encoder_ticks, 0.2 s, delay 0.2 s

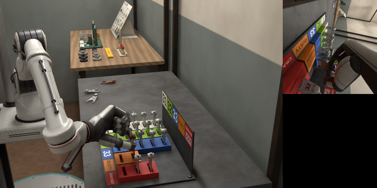R joints 76 46 74 -73 -127 29, 450 -502 100, 90 0 -44, 4 99 10, 8, tips 25 44 154, 26 84 157, 9 64 89, -14 61 79, -31 60 72. Torso joints 391. Base. Camera 290 -1461 665, 17 91 -38, 98 -20 -2
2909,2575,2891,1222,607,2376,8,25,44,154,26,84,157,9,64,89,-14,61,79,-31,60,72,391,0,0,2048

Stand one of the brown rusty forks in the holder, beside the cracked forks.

2909,2577,2896,1206,621,2355,0,25,56,149,28,72,151,9,63,89,-14,61,79,-30,60,72,391,0,0,2048
